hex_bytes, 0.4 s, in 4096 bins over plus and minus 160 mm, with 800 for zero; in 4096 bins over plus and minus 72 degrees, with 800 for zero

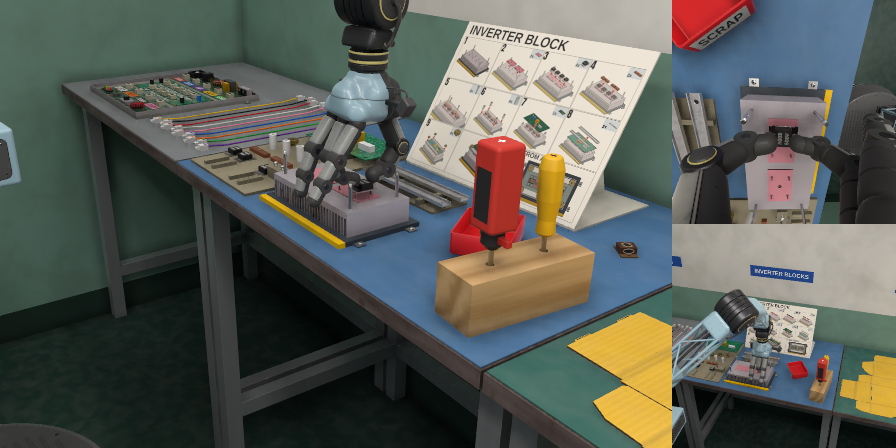R 40 389 1073, -4 100 -2, -83 -4 -55, 13, tips 0 -20 158, 30 108 170, 0 17 160, -30 94 177. Base. Camera 457, 0 40 92, 100 0 0

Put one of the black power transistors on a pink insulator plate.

80C80181D8347D6807FFF800800800800800800800800800800800800800800800
